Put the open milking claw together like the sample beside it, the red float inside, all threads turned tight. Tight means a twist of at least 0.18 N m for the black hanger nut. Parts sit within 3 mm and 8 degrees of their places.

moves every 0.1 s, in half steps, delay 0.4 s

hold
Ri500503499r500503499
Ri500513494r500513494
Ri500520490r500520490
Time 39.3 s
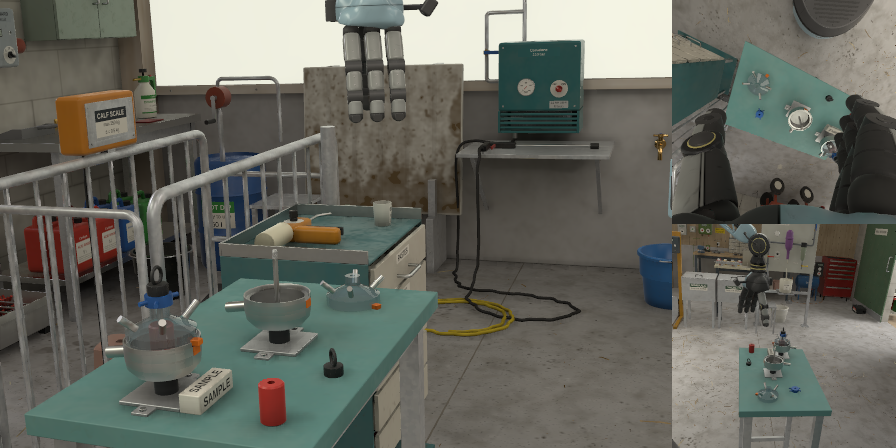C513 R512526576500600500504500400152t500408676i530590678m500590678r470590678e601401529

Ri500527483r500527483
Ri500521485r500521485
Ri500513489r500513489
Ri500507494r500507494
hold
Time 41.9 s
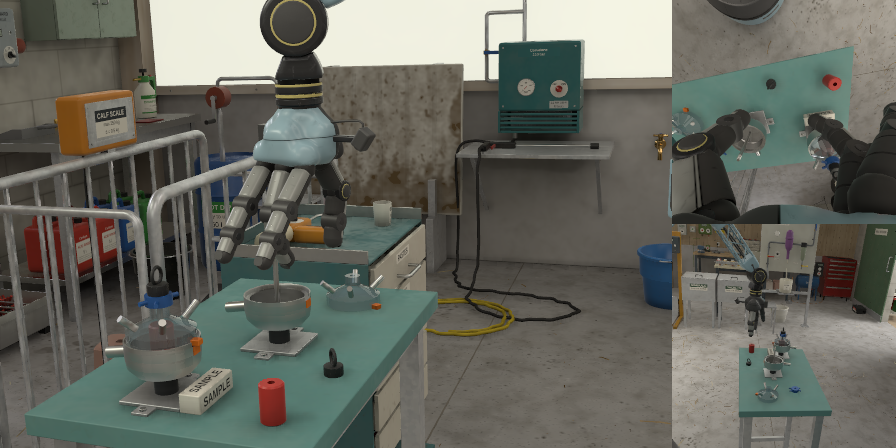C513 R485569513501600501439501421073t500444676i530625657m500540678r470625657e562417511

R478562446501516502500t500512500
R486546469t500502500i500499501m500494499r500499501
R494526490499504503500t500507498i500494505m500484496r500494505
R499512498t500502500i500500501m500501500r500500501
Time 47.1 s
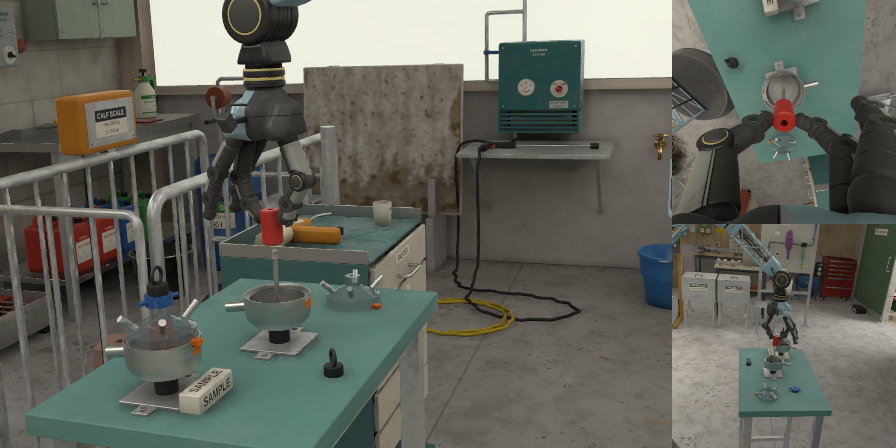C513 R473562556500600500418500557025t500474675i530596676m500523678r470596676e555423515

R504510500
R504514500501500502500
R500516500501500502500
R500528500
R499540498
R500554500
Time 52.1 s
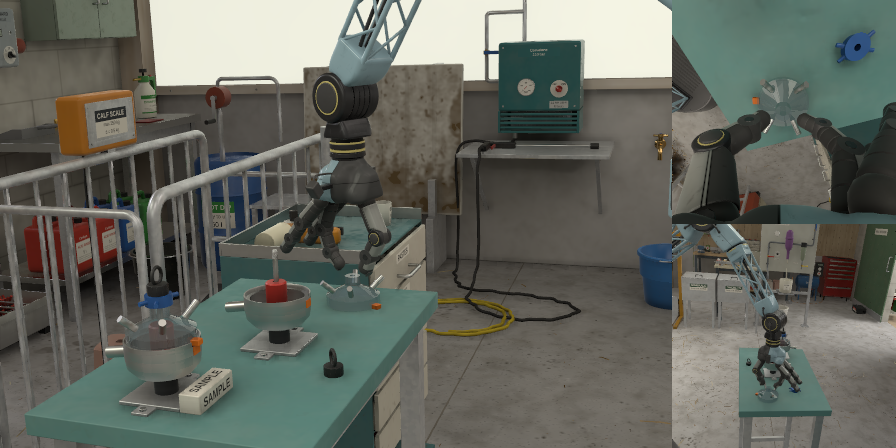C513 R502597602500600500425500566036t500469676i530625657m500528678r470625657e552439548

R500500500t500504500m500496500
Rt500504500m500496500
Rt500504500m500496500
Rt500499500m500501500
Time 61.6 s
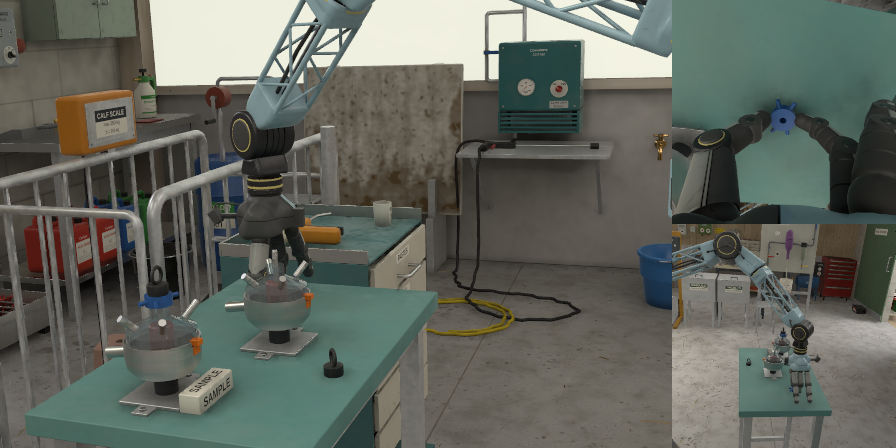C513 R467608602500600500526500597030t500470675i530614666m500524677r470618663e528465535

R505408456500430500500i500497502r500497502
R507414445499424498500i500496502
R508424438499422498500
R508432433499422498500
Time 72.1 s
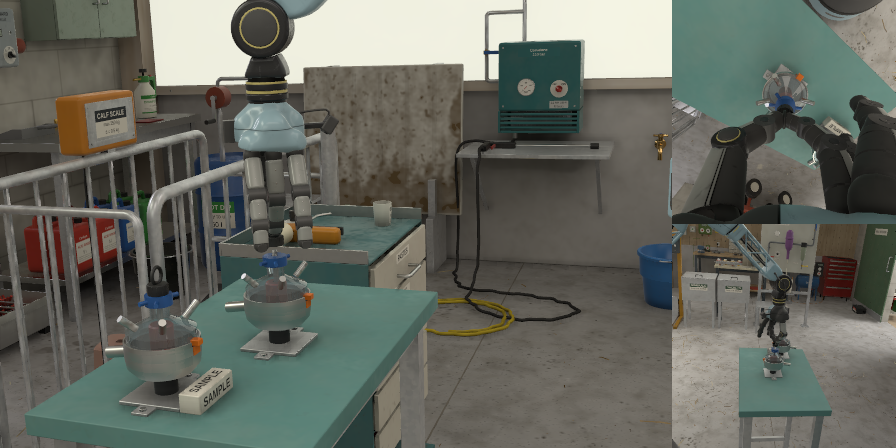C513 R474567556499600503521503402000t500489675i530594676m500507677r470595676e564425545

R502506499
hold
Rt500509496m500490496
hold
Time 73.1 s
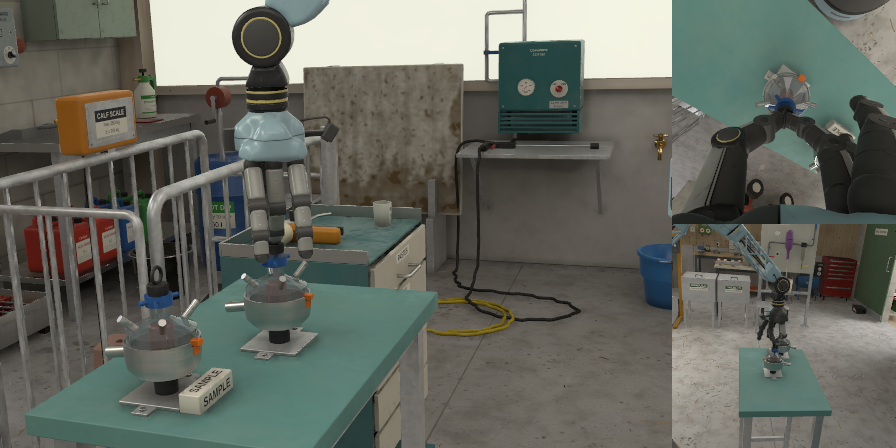C513 R474570556499600504512505401000t500489675i530594676m500507677r470595676e562426543

R500500500497610502500
R500500500498610501500
R498500501498606501500
R498500501498604501500
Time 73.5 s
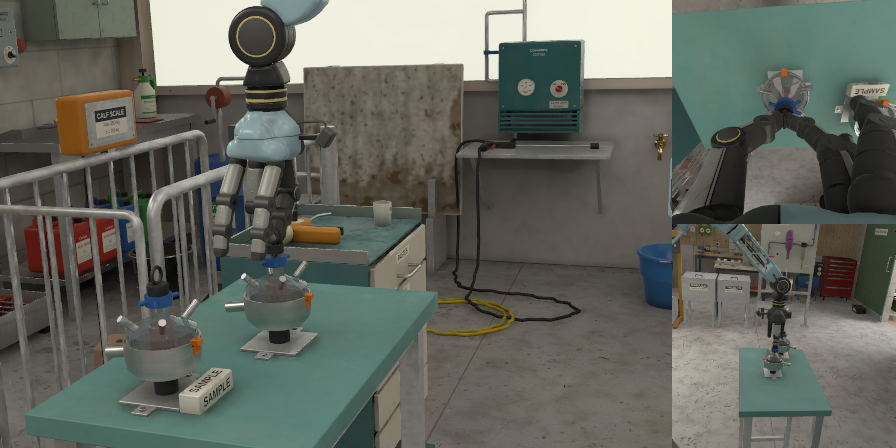C513 R474569556500600501440501420000t500490675i530594676m500507677r470595676e559425536

R500500500501604502500
R498500501501604502500
R498500501501604502500
R499500503500604500500
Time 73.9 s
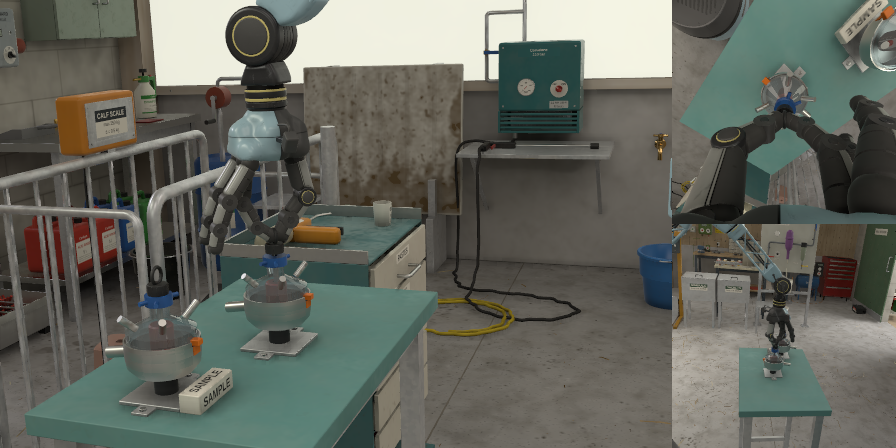C513 R474570556501600500402501482000t500489675i530594676m500506677r470595676e556425527

R499500503500604500500
R501500502501604502500
R501500502501604502500
R500500500501604502500
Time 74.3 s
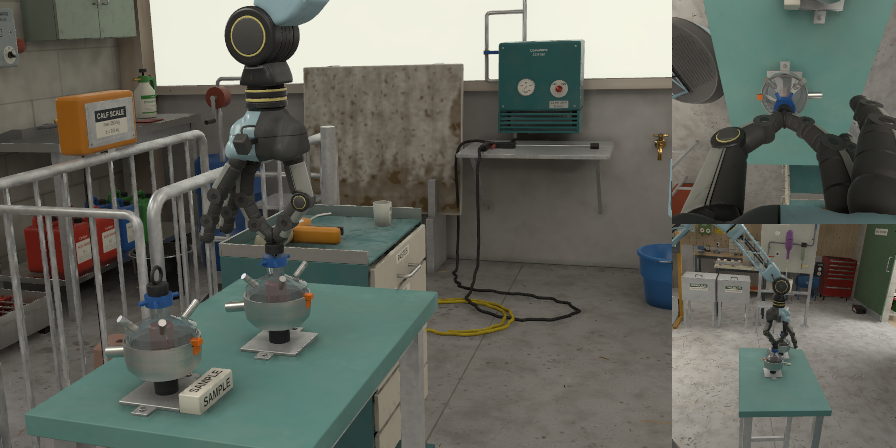C513 R474570556501600500415501553000t500489675i530594676m500506677r470595676e553425519

R500500500502604499500
R501498502502604499500
R501498502500604500500
R501498502501604502500
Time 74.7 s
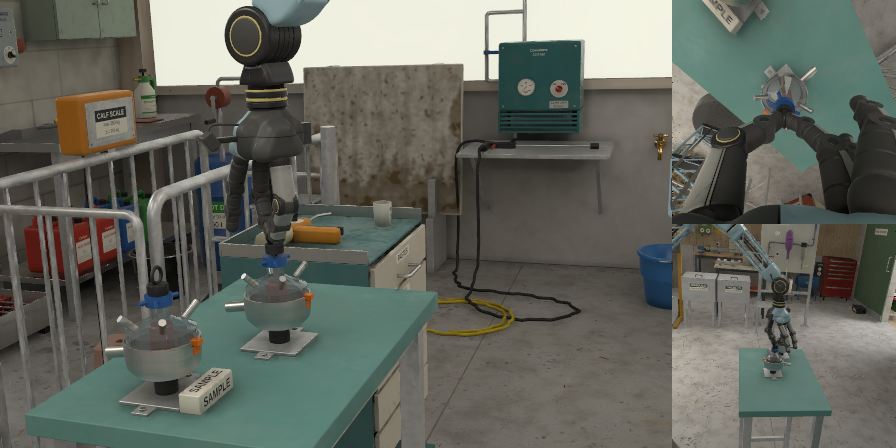C513 R474570556500600499473501596000t500489675i530594676m500506677r470595676e550426510

R500498500502604499500t500506497m500493496
R500498500502604499500t500501500m500499500
R500498500500604500500t500499500m500501500
R500498500500602500500
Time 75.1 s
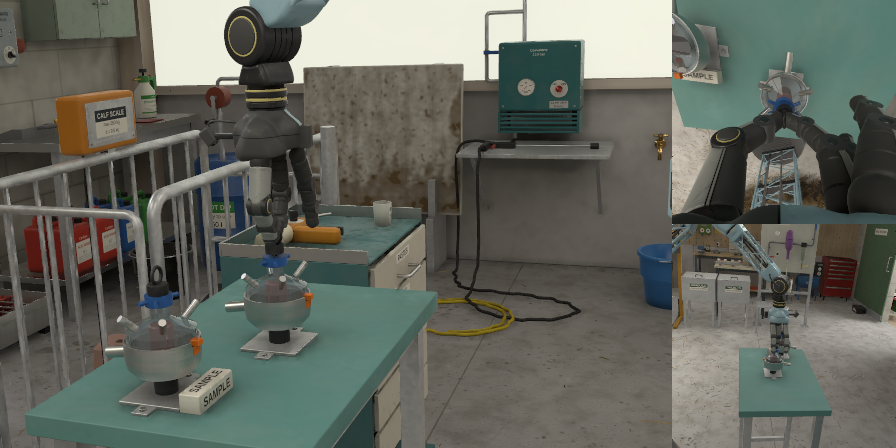C513 R474570556500600499544501590000t500489675i530594676m500506677r470595676e546429501

R500500500500600500500t500500499m500501499
R500500500500582500500t500500499
R502500499500558500500t500497499m500503499
R502498499500530500500t500491500i500514493m500510500r500513493
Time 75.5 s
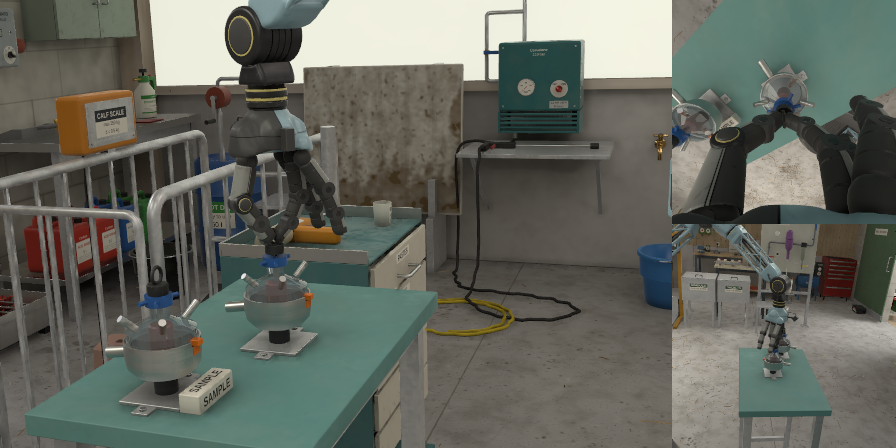C513 R473569556500600500596500529000t500487676i530594676m500509678r470595676e543433492

Rt500486500i500517491m500515500r500519489
Rt500485500i500517490m500517500r500519488
Rt500489500i500515489r500516489
Rt500495501i500513490m500505501r500512491
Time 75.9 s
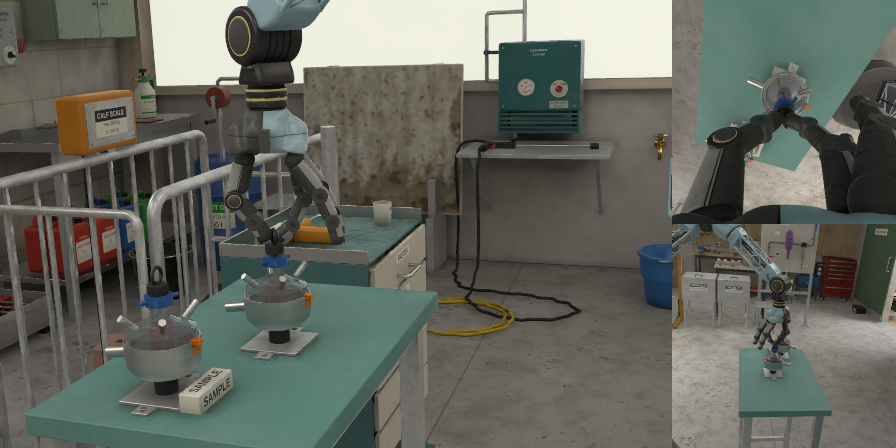C513 R474569556499600500600501494006t500483675i530598675m500513677r470598675e540436487

R500502500500486500500i500510492
R500504500500450500500r500504497
R501508502500418500500r500502498
R502510503502402499500i500501499
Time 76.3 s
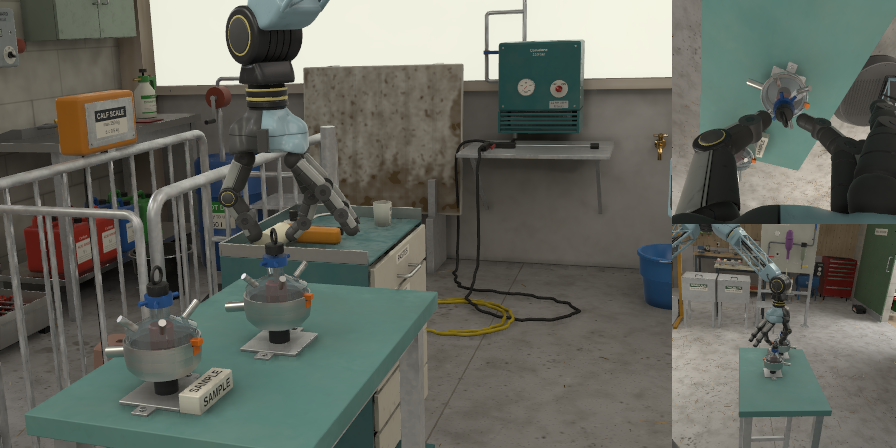C513 R474569556500600500600500494036t500470675i530619662m500529678r470621661e541436487

R501512502500400500500r500502498
R500512500500400500500
R501510502500400500500
R501506502500398500500
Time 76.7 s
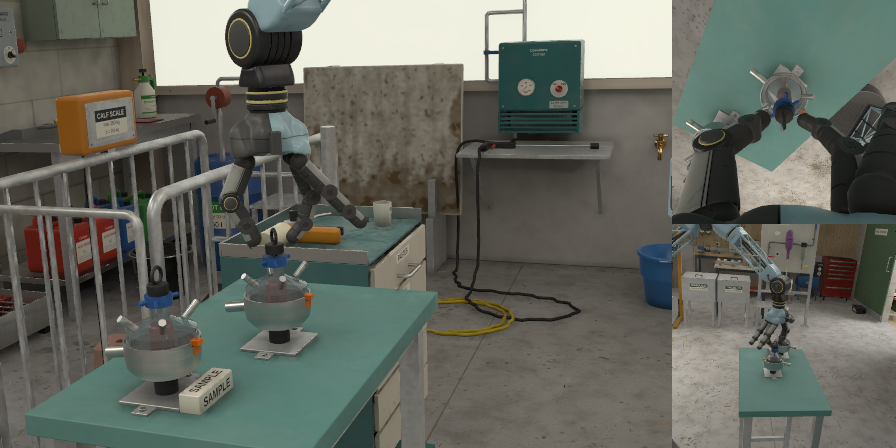C513 R474571556500600500592500540036t500469676i530624658m500529678r470622659e542433493

R500504500500396500500
R500500500500396500500
R500498500500398500500
R500498500500398500500
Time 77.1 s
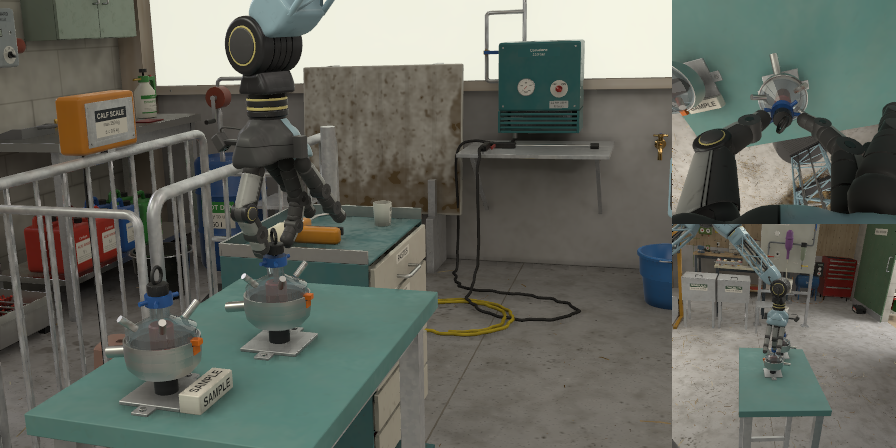C513 R474573556500600500543500590036t500469676i530624657m500528678r470623658e545430502

R500502500500396500500
R500500500500394500500
R500500500500394500500
R500498500500394500500
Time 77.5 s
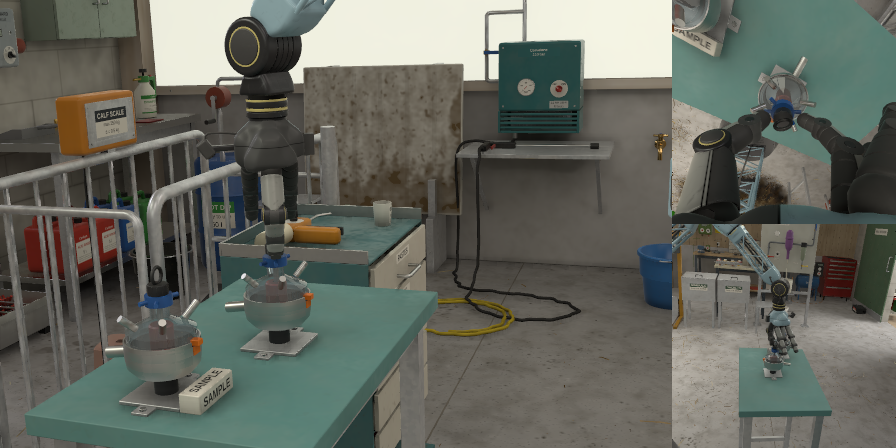C513 R474573556500600500471500596036t500469676i530624657m500528678r470623658e548428511

R500500500499392498500
R499500498499392498500
R501502497500392500500
R502502499500392500500
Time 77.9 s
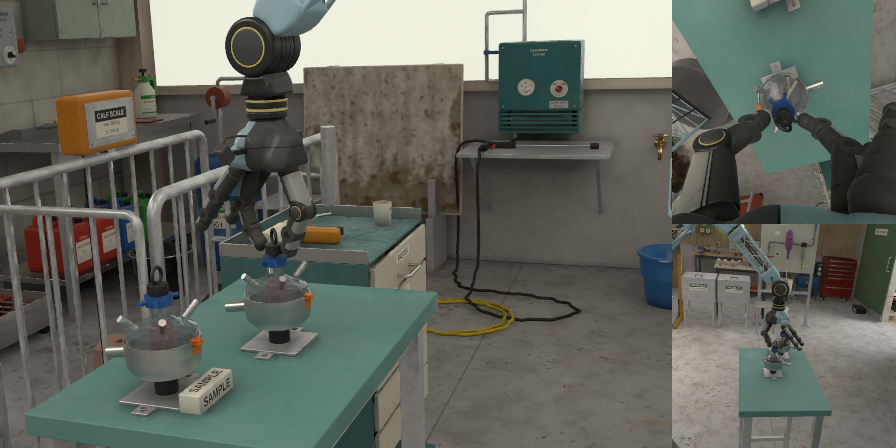C513 R473573556500600501409500542036t500469676i530624657m500528678r470623658e552426520

R502500499500392500500
R500500500499394498500
R500500500499394498500
R502500499500392500500
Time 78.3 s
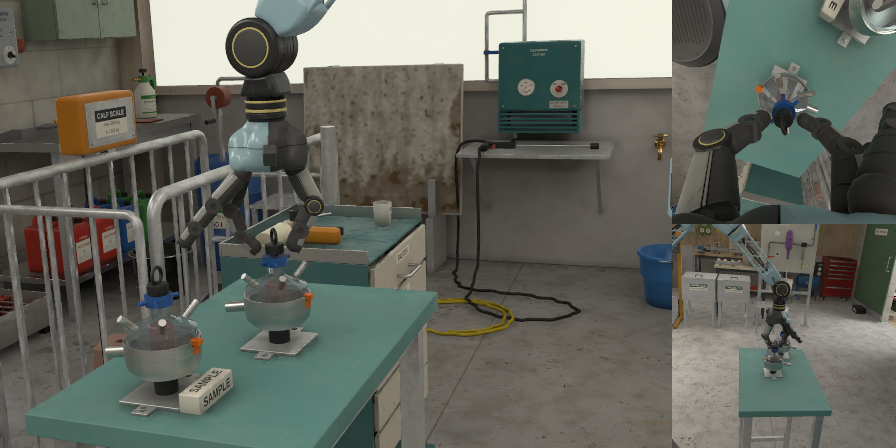C513 R474573556500600501403500476036t500469676i530624657m500528678r470623658e555426529

R502500499498392501500
R502500499500394500500
R501500502500396500500
R500500500500396500500t500503500m500497500r500501499
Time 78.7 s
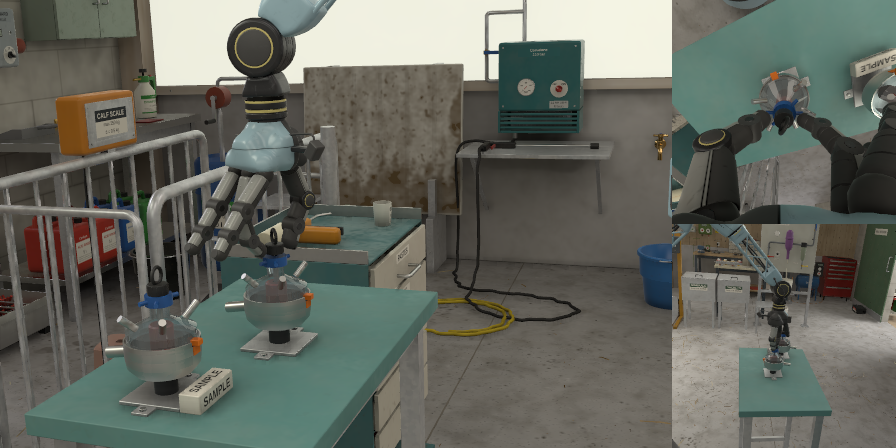C513 R474573556500600500446501416036t500469676i530624657m500528678r470623658e559427539

R503502501500396500500t500506500m500494500
R501502502500400500500
R500500500500422500500t500506500m500494500r500502498
R500500500500450500500t500506500m500494500
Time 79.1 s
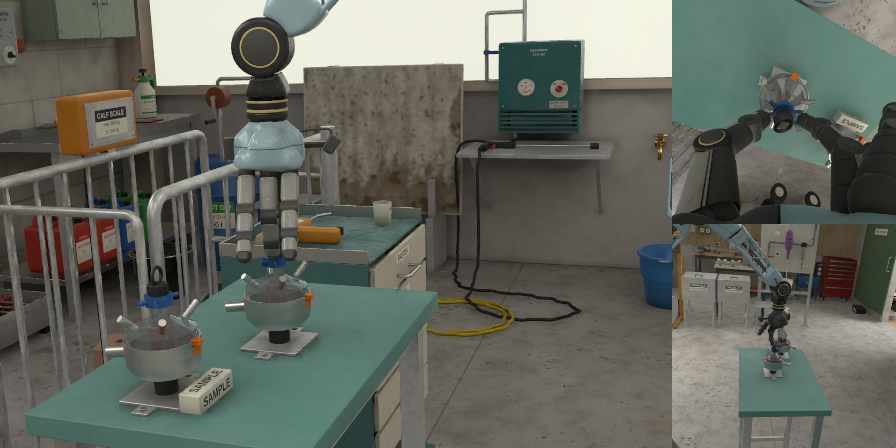C513 R474573556500600500517500402035t500470676i530624657m500528678r470623658e562429548

R502500499500476500500t500501500m500499500
Rt500505498i500499501m500493497r500502498
Rt500509496i500493506m500487494r500498501
R499500498499500498500t500513495m500482493r500494505
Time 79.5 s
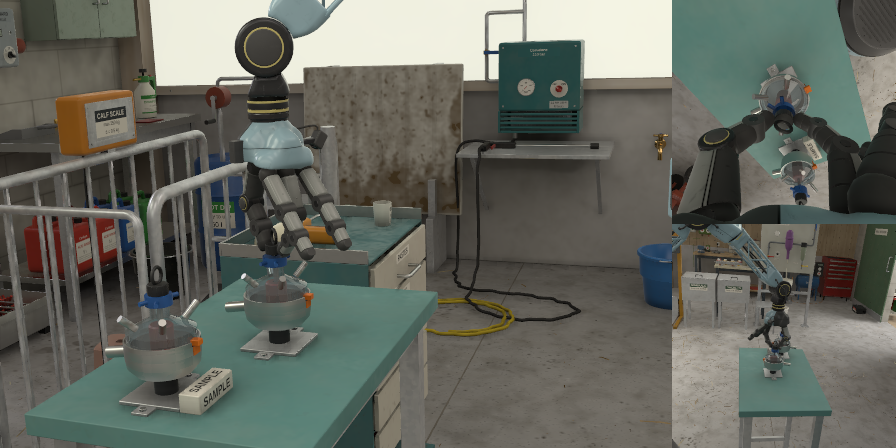C513 R474573556500600500569501427023t500475677i530624657m500522679r470622660e565432555

Ri500492506r500493506
Ri500492506m500484494r500494504
R501498497501516502500i500492506r500495503
R499498498501552502500i500492505r500495503
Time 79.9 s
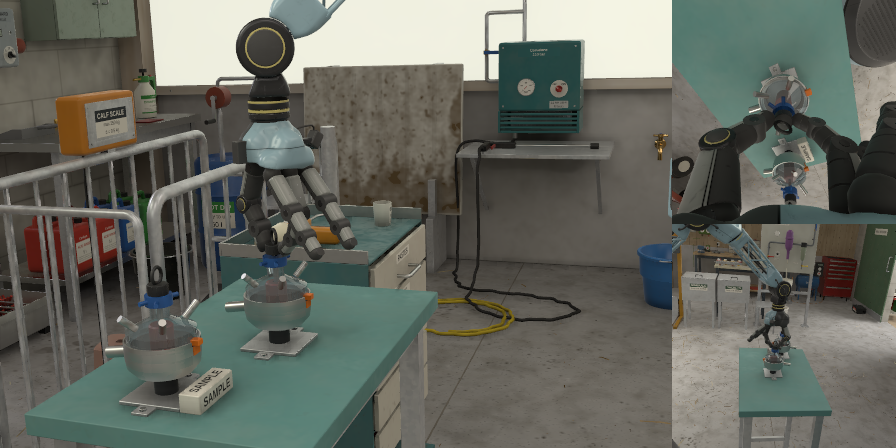C513 R474574556500600500570500429021t500476676i530619661m500520678r470616664e565432556

R499498498500586500500i500492505r500493504
R498498497498602501500i500492505r500492505
R496498498498606501500i500492505r500493504
R497498499500608500500
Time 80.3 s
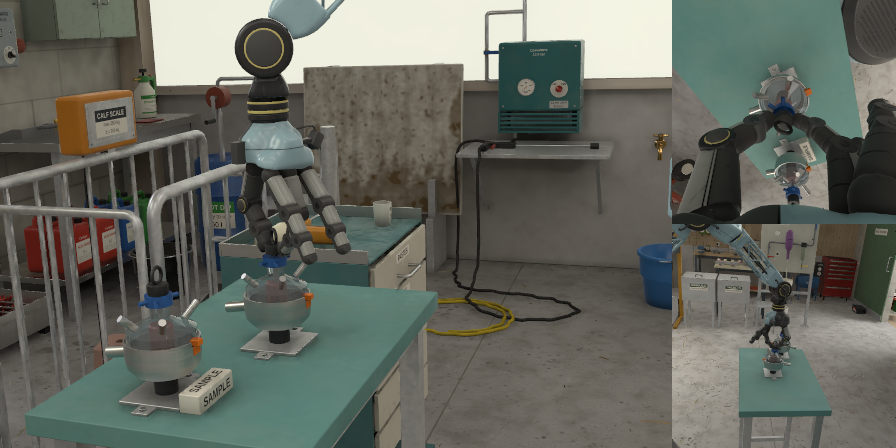C513 R474574556500600500559501419021t500476676i530610668m500520678r470609669e564431554

R497498499500608500500
R497498499500608500500i500498501r500497501
R496498500500608500500
R497498502500608500500r500497501
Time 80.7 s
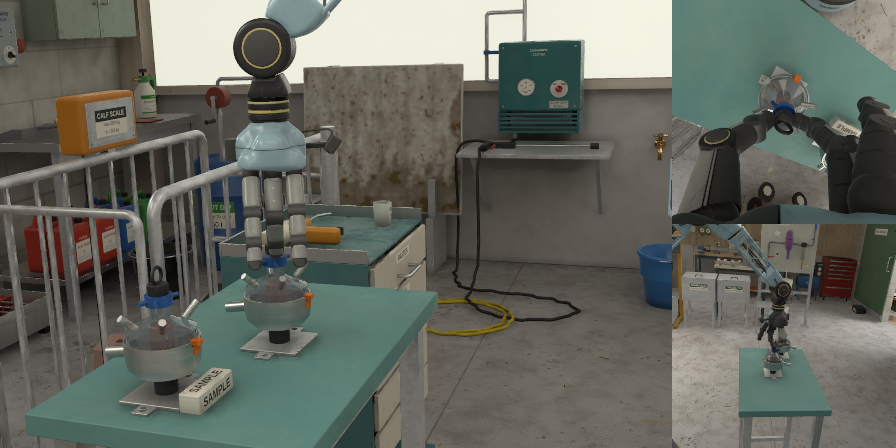C513 R474574556500600500490500400021t500476676i530601674m500521678r470601674e561429545

R497496502500608500500i500499500r500496501
R498496504500608500500
R498498504500606500500i500498500r500498501
R499498505501606502500i500497501
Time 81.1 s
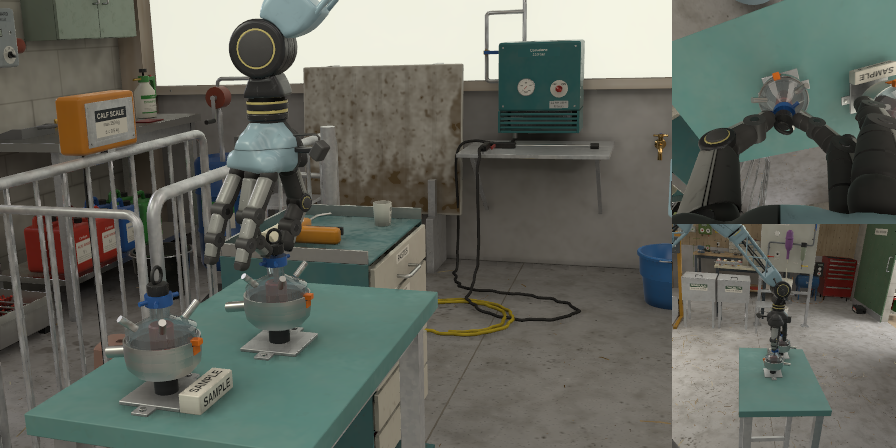C513 R474574556500600500424500435021t500476676i530599675m500520678r470598675e557427535

R500496504501608502500
R500496504500608500500
R500498504500608500500
R500498504500606500500
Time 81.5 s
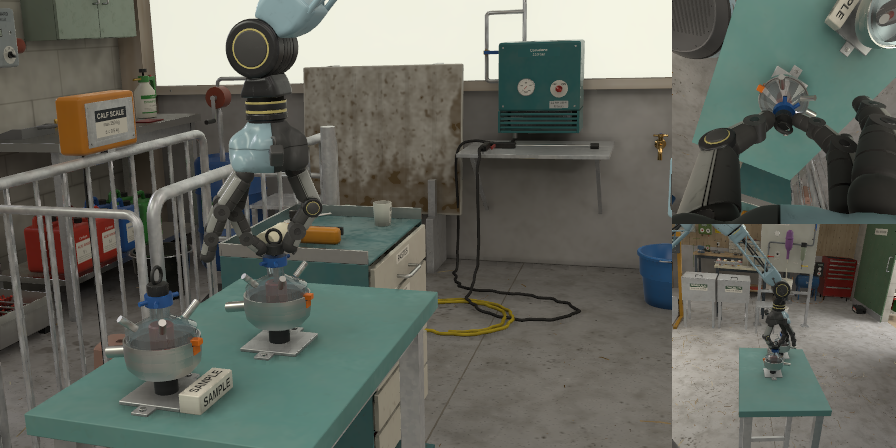C513 R473574556500600499400500504021t500476676i530596675m500520678r470595676e554427526

R503496505502606499500
R502496503502608499500
R504496502500608500500
R504496502500608500500
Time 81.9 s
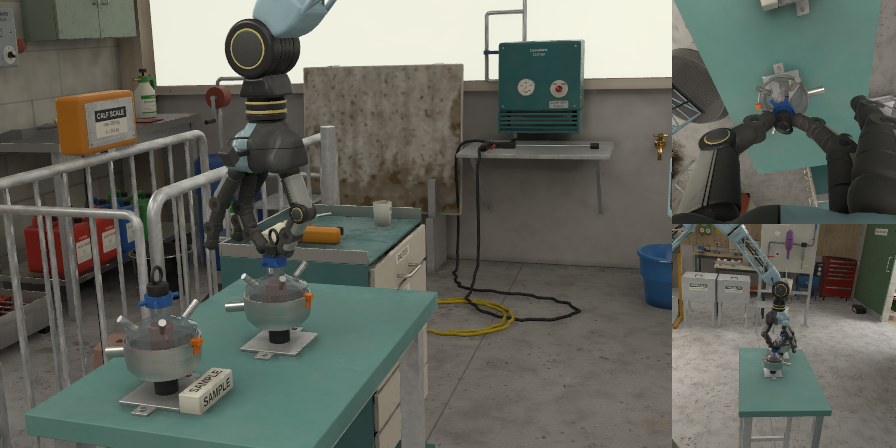C513 R473574556500600499430500571021t500476676i530595676m500521678r470594676e550427517

R504498502500608500500
R505498501500606500500
R505496501500604500500
R504496500500604500500
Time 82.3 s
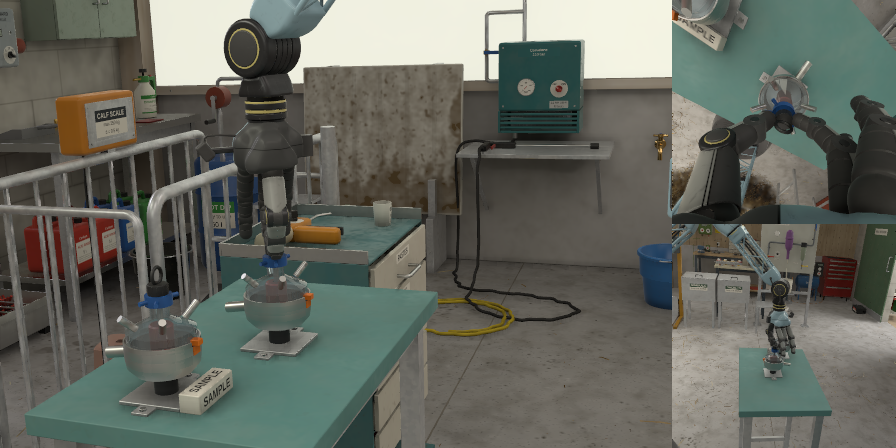C513 R473574556500600500498500600021t500476676i530595676m500521678r470594676e547429508

R504498500499602498500
R504498500499602498500
R503498498500602500500
R505496497502602499500
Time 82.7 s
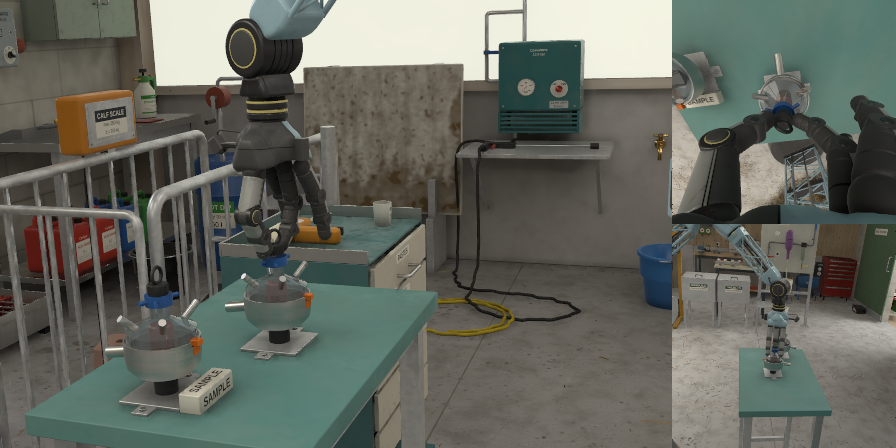C513 R473574556499600500573501568021t500476676i530595676m500521678r470594676e543432498

R503496498500602500500t500506498m500491497
R502498496499600498500t500501500m500499500
R502498496500592500500t500499500m500501500
R501498497500570500500
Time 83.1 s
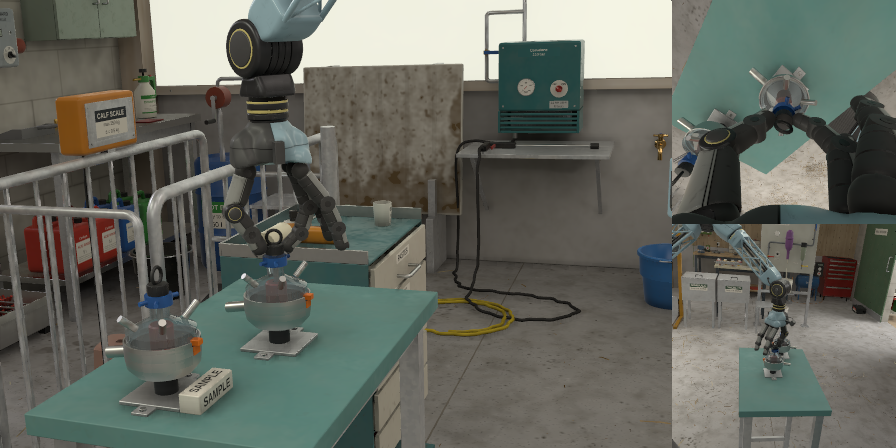C513 R474574556499600500599501513021t500476676i530595676m500521678r470594676e540436489

R500498500500546500500t500500499m500501499
R502500503500522500500t500499499
Rt500495500i500502499m500505500r500502499
R502500499t500494500i500515492m500506500r500515492
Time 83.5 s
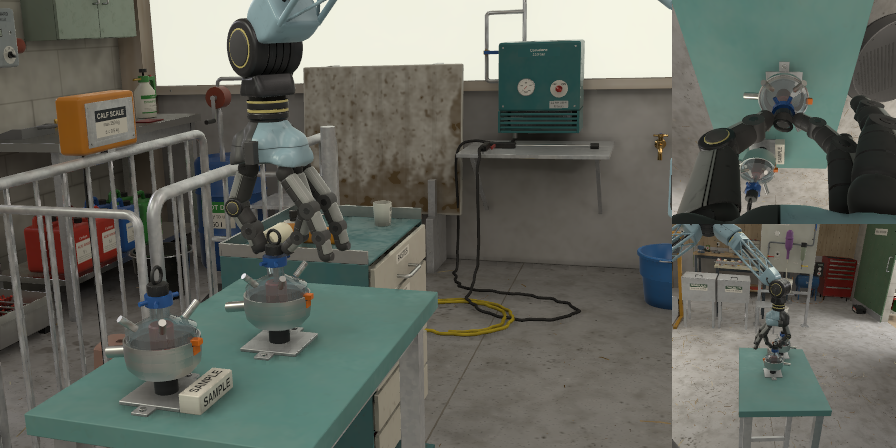C513 R474573556500600500588500452025t500474676i530595676m500522678r470594676e537441482

Rt500496500i500520489m500504500r500520489
R500500500499498498500t500499500i500519488r500520488
R500500500499472498500i500514489r500515489
R501500502500434500500i500510492r500510492
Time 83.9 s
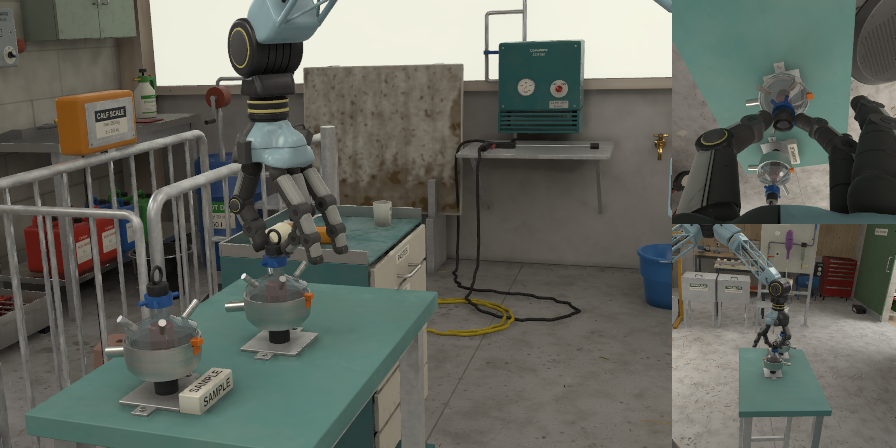C513 R474573556499600500582501443032t500471676i530599674m500526678r470599674e536442480

R501500502501406502500r500507494
R501500502500398500500i500503497
R500500500500398500500i500501499
R501500502500400500500
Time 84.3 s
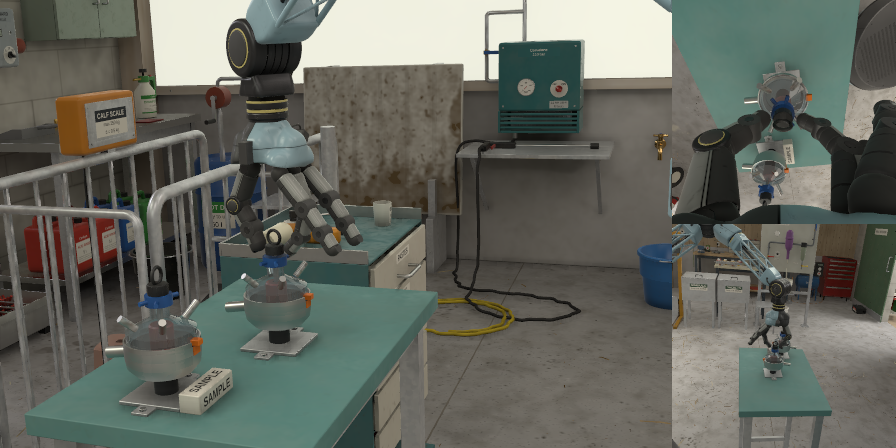C513 R474573556500600500592500462035t500469676i530621660m500528678r470621661e537440483

R501498502500400500500
R500500500500398500500
R497500499500396500500
R500500500500394500500
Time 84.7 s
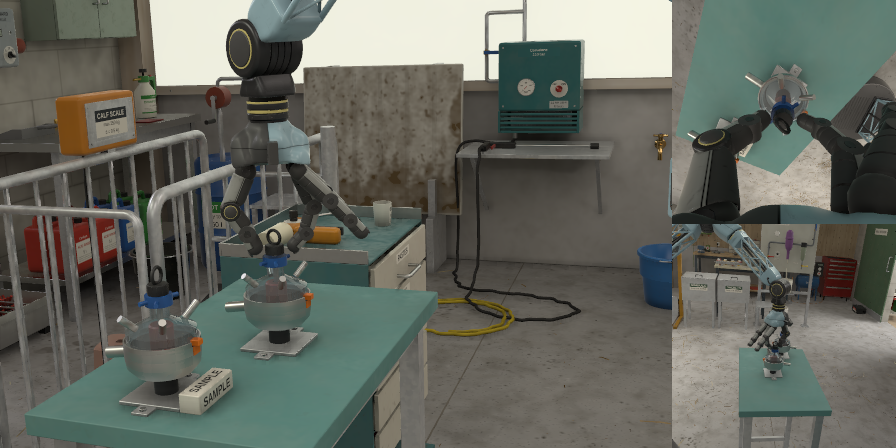C513 R474574556500600500595500532035t500469676i530624657m500528678r470624657e541435492

R501498502500394500500
R500498500500396500500
R498498501500396500500
R500498500500396500500
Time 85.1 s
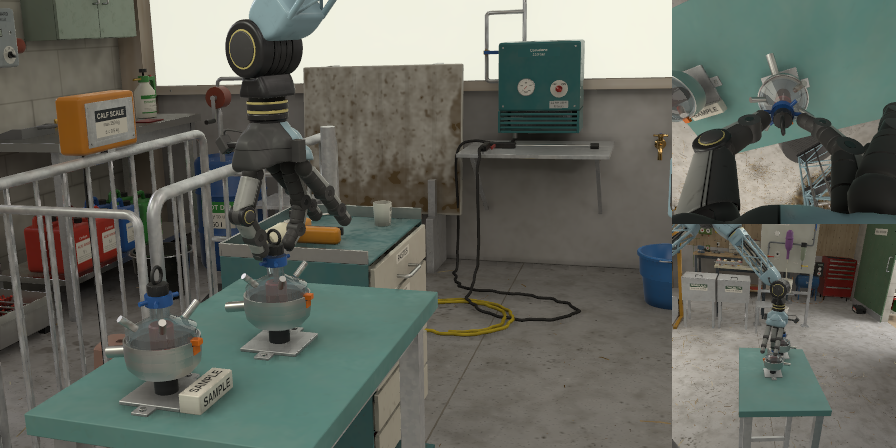C513 R474574556500600500541500591035t500469676i530625657m500528678r470624657e544431501

R500500500500394500500
R500500500500394500500
R500500500500396500500
R500500500499396498500
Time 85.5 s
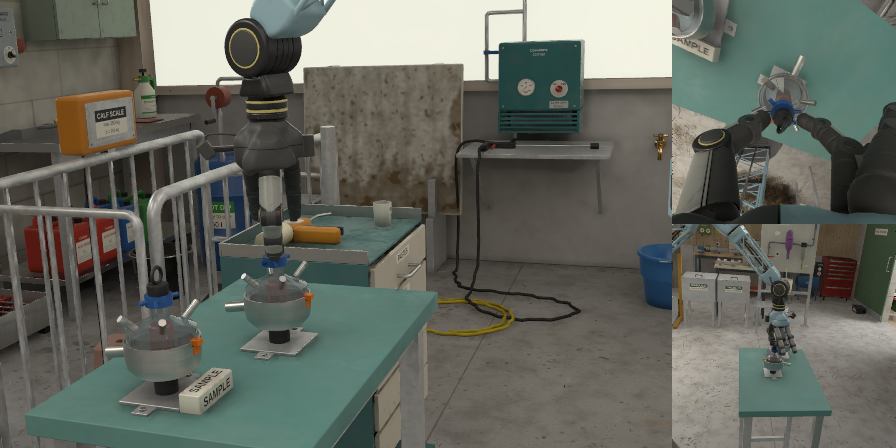C513 R474573556500600500477500597035t500469676i530625657m500528678r470624657e548428510

R500500500499396498500
R500500500500394500500
R500500500498394501500
R502500499500394500500
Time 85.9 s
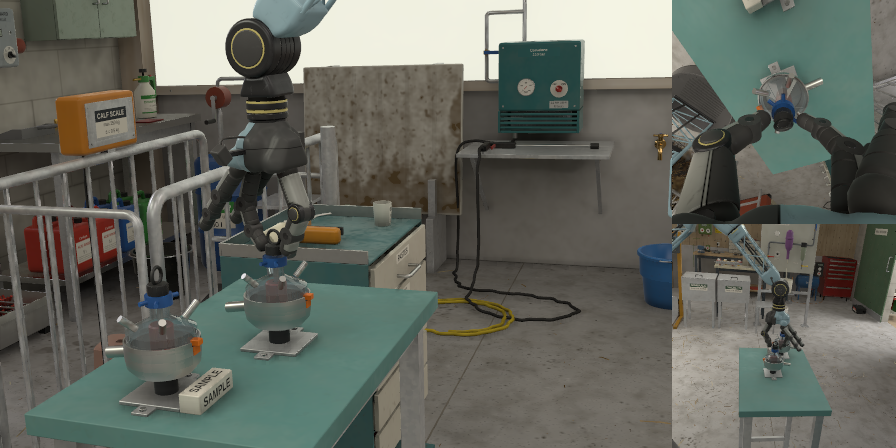C513 R474574556500600501417500556035t500469676i530625657m500528678r470624657e551427519

R500502500500396500500
R501500497500396500500
R502500499499396498500
R502500499499396498500
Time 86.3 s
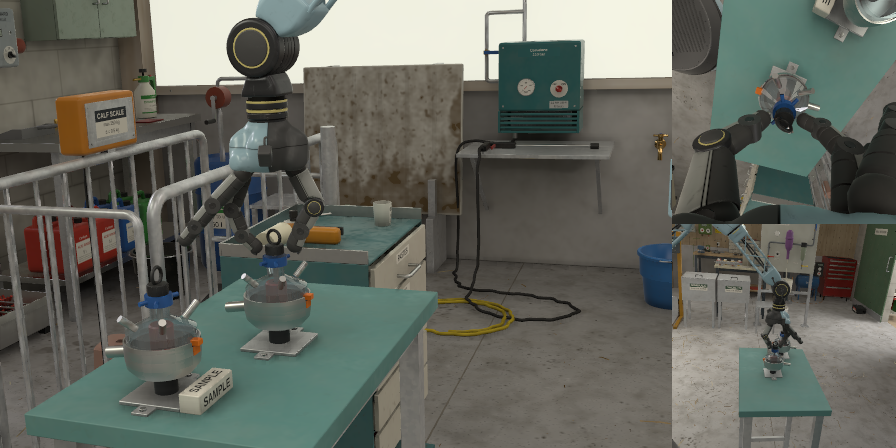C513 R474574556500600500401500485035t500469676i530625657m500528678r470624657e555426529

R500502500500394500500
R500500500500394500500
R502500499500396500500
R500500500500396500500
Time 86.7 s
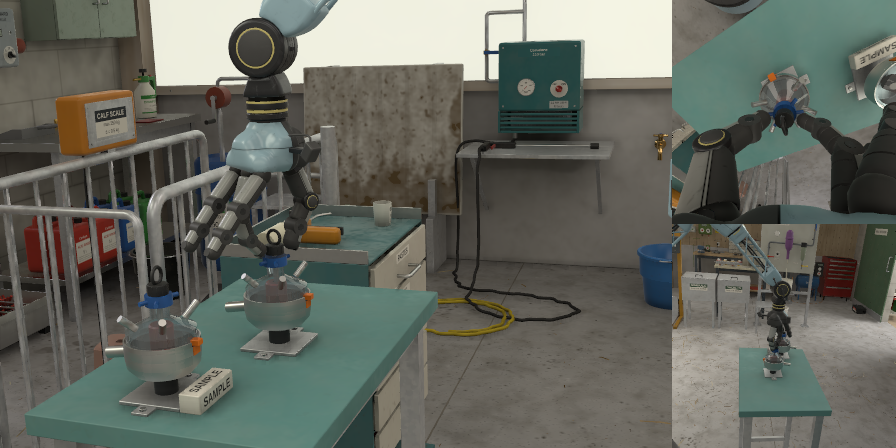C513 R474574556500600500437500422035t500469676i530625657m500528678r470624657e558427538

R502500499500394500500
R502500499500394500500
R502500499500396500500
R500500500500396500500t500503500m500497500
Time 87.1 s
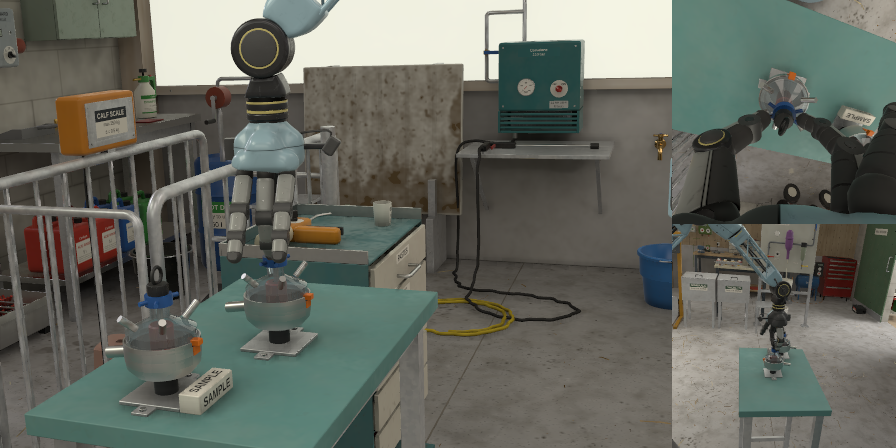C513 R474574556500600501507501400035t500469676i530625657m500528678r470624657e561429547

R500500500499398498500t500505500m500496500
R501500502499406498500t500505500m500496500
R500500500500430500500t500505500m500496500
R500500500500458500500t500501500m500496500
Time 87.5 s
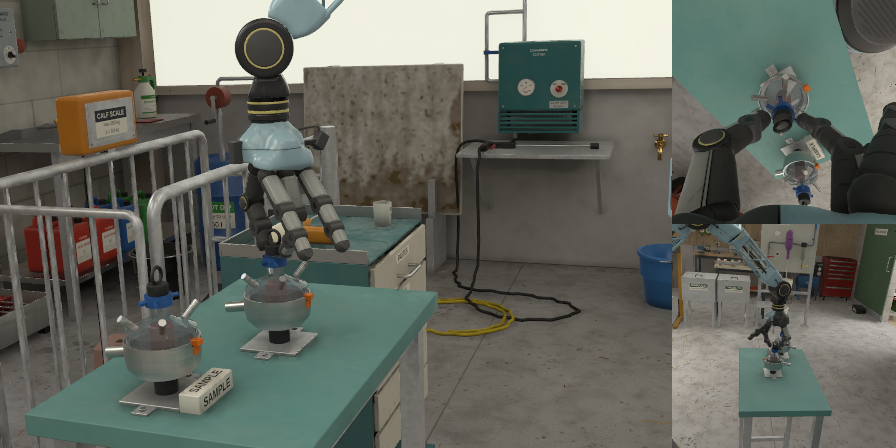C513 R474574556500600501572501431034t500470676i530625657m500527678r470624657e565432556

R501500497500482500500t500499500m500496500
Rm500496500
Rt500502500m500499500
Rt500507498i500497502m500494498r500498502
